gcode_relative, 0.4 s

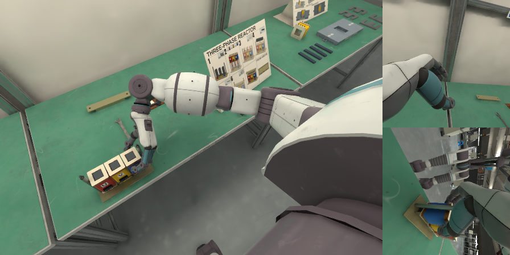R 483 -32 872, -1 72 -70, -100 0 1, 70, tips 21 12 153, 30 103 155, 6 103 155. L 682 402 1101, 31 -64 -71, -95 -20 -23, 71, tips 22 -12 153, 30 -104 155, 6 -104 155. Base. Camera 127 -41 1500, 45 -32 -83, -58 -82 0

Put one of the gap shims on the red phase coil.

T1 G91 G1 X-0.1 Y0.1 Z12.9 A0.0 B0.0 C0.0 S70.7
T1 M100 (thumb) 0.0 1.4 0.3
